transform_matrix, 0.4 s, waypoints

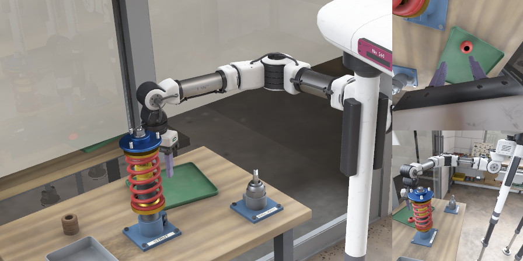R 585 481 103, 0 0 -100, 75 67 0, 51. Base. Camera -935 875 991, 85 -28 -44, -35 -93 -7
matrix: -0.667 0.745 -0.005 0.585 0.745 0.667 -0.002 0.481 0.002 -0.005 -1.000 0.103; gripper: 0.051
base: 0.000 0.000 0.000

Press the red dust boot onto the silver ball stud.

matrix: -0.646 0.764 0.007 0.603 0.764 0.646 0.007 0.506 0.001 0.009 -1.000 0.059
base: -0.001 0.000 0.000
